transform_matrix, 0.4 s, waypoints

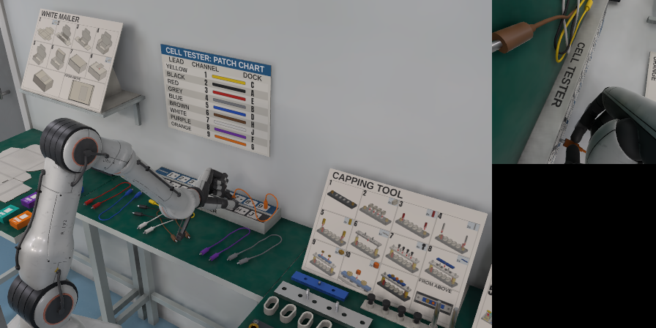R 703 -246 70, 59 -71 -40, 77 64 -1, 0, tips 25 53 155, 26 79 157, 9 64 88, -15 61 79, -31 60 72. Base. Camera -620 -691 983, 83 26 -49, 29 -96 -1
matrix: -0.263 0.767 0.585 0.703 0.302 0.641 -0.705 -0.246 -0.917 -0.009 -0.400 0.070; gripper: 0.000; thumb: 0.025 0.053 0.155; index: 0.026 0.079 0.157; middle: 0.009 0.064 0.088; ring: -0.015 0.061 0.079; little: -0.031 0.060 0.072
base: 0.000 0.000 0.000

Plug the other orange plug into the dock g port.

matrix: -0.263 0.766 0.586 0.704 0.302 0.642 -0.705 -0.246 -0.916 -0.008 -0.400 0.064; thumb: 0.025 0.059 0.152; index: 0.027 0.073 0.154; ring: -0.014 0.061 0.079; little: -0.031 0.059 0.072
